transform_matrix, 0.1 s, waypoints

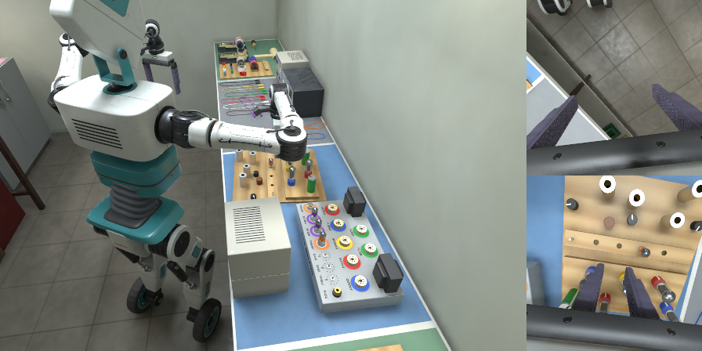R 371 -414 153, 0 0 -100, 91 41 0, 35. L 479 177 283, 0 0 -100, 0 100 0, 128. Base. Camera -626 -763 916, 71 29 -64, 38 -93 -1
right matrix: -0.412 0.911 -0.002 0.371 0.911 0.412 0.001 -0.414 0.002 -0.002 -1.000 0.153; gripper: 0.035
left matrix: -1.000 -0.001 0.002 0.479 -0.001 1.000 0.001 0.177 -0.002 0.001 -1.000 0.283; gripper: 0.128
base: 0.000 0.000 0.000

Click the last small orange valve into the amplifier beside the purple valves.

right matrix: -0.470 0.882 0.000 0.392 0.882 0.470 0.000 -0.394 0.000 -0.001 -1.000 0.146
left matrix: -1.000 -0.001 0.001 0.479 -0.001 1.000 0.000 0.177 -0.001 0.000 -1.000 0.283
base: 0.000 0.000 0.001
